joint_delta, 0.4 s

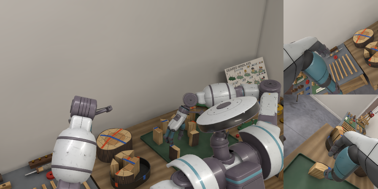R joints 124 58 -103 119 119 -53 -47, 562 -112 165, 0 3 -100, -12 99 3, 47, tips 22 24 153, 30 91 155, 6 92 155. L joints 108 94 -31 122 100 -101 31, 434 477 515, 0 0 -100, -100 0 0, 119, tips 21 14 152, 30 -130 154, 6 -130 154. Torso joints 460. Base. Camera -606 812 1368, 73 -44 -52, -52 -85 -1

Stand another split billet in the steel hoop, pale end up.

R469496491496476522490495t500502500i500498500m500498500 B500500500
